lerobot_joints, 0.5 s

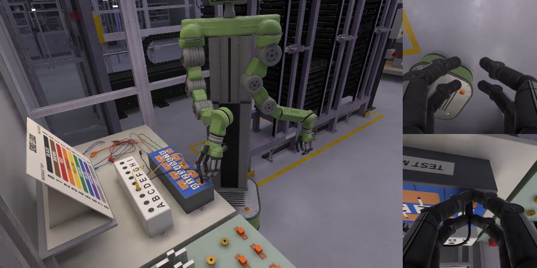R joints -21 7 43 62 18 -120 6, 604 -99 940, 35 -28 -89, 64 77 1, 0, tips 18 -3 148, 18 8 148, -18 8 145, -18 -10 145. L joints 105 -29 51 52 154 88 -103, 2 490 669, 0 1 -100, 89 47 0, 24, tips 18 20 146, 18 -20 147, -18 -20 147, -18 20 147. Torso joints 742. Base. Camera 1394 6 1586, -86 -12 -49, -11 99 -6
{"right_j1.pos": -20.9, "right_j2.pos": 7.2, "right_j3.pos": 42.7, "right_j4.pos": 62.5, "right_j5.pos": 18.4, "right_j6.pos": -120.4, "right_j7.pos": 5.8, "right_grip.pos": 0, "right_thumb_x.pos": 18.4, "right_thumb_y.pos": -2.7, "right_thumb_z.pos": 147.8, "right_index_x.pos": 18.4, "right_index_y.pos": 8.4, "right_index_z.pos": 148.2, "right_middle_x.pos": -18.4, "right_middle_y.pos": 7.7, "right_middle_z.pos": 145.3, "right_ring_x.pos": -18.4, "right_ring_y.pos": -10.2, "right_ring_z.pos": 144.7, "left_j1.pos": 104.8, "left_j2.pos": -28.7, "left_j3.pos": 51.0, "left_j4.pos": 51.9, "left_j5.pos": 154.4, "left_j6.pos": 87.7, "left_j7.pos": -102.8, "left_grip.pos": 19, "left_thumb_x.pos": 18.5, "left_thumb_y.pos": 19.8, "left_thumb_z.pos": 146.5, "left_index_x.pos": 18.4, "left_index_y.pos": -19.7, "left_index_z.pos": 146.6, "left_middle_x.pos": -18.4, "left_middle_y.pos": -19.8, "left_middle_z.pos": 146.6, "left_ring_x.pos": -18.4, "left_ring_y.pos": 19.7, "left_ring_z.pos": 146.6, "t1.pos": 742.2, "forward.pos": 0.0, "left.pos": 0.0, "turn_left.pos": 0.0}

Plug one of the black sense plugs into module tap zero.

{"right_j1.pos": -20.5, "right_j2.pos": 7.4, "right_j3.pos": 42.9, "right_j4.pos": 61.6, "right_j5.pos": 20.0, "right_j6.pos": -121.3, "right_j7.pos": 5.8, "right_grip.pos": 8, "right_thumb_x.pos": 18.4, "right_thumb_y.pos": -15.1, "right_thumb_z.pos": 146.5, "right_index_x.pos": 18.4, "right_index_y.pos": 15.4, "right_index_z.pos": 146.9, "right_middle_x.pos": -18.4, "right_middle_y.pos": 13.7, "right_middle_z.pos": 146.7, "right_ring_x.pos": -18.4, "right_ring_y.pos": -14.0, "right_ring_z.pos": 146.2, "left_j1.pos": 104.7, "left_j2.pos": -28.9, "left_j3.pos": 51.2, "left_j4.pos": 52.1, "left_j5.pos": 154.3, "left_j6.pos": 87.9, "left_j7.pos": -102.8, "left_grip.pos": 19, "left_thumb_x.pos": 18.5, "left_thumb_y.pos": 19.9, "left_thumb_z.pos": 146.5, "left_index_x.pos": 18.4, "left_index_y.pos": -19.6, "left_index_z.pos": 146.6, "left_middle_x.pos": -18.4, "left_middle_y.pos": -19.7, "left_middle_z.pos": 146.5, "left_ring_x.pos": -18.4, "left_ring_y.pos": 19.4, "left_ring_z.pos": 146.5, "t1.pos": 741.2, "forward.pos": 0.0, "left.pos": 0.0, "turn_left.pos": 0.0}
